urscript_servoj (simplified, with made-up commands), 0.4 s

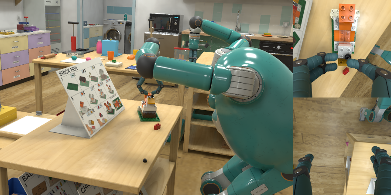R joints 129 145 -72 130 117 -108 -72, 248 -461 944, 0 1 -100, 0 100 1, 126, tips 0 -75 146, 12 74 147, -12 74 147. L joints 126 22 -68 85 -87 97 -75, 442 -124 845, 0 -1 -100, -97 -24 0, 17, tips 0 18 130, 12 -16 131, -12 -17 131. Torso joints 309. Base. Camera 286 1335 1251, 11 -95 -28, -99 -13 5
right: servoj([2.2565, 2.5240, -1.2595, 2.2641, 2.0504, -1.8777, -1.2549])
right: rq_move(0)
right: set_thumb([0.000, -0.075, 0.146])
right: set_index([0.012, 0.074, 0.147])
right: set_middle([-0.012, 0.074, 0.147])
left: servoj([2.2003, 0.3817, -1.1914, 1.4904, -1.5164, 1.6983, -1.3009])
left: rq_move(220)
left: set_thumb([0.000, 0.018, 0.130])
left: set_index([0.012, -0.016, 0.131])
left: set_middle([-0.012, -0.017, 0.131])
set_torso([0.309])
set_base([0.000, 0.000, 0.0000])

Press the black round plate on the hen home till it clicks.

right: servoj([2.2559, 2.5227, -1.2608, 2.2628, 2.0495, -1.8771, -1.2553])
left: servoj([2.1827, 0.3698, -1.2066, 1.4851, -1.5357, 1.6810, -1.3026])
left: set_index([0.012, -0.015, 0.131])
set_base([0.000, 0.000, -0.0001])
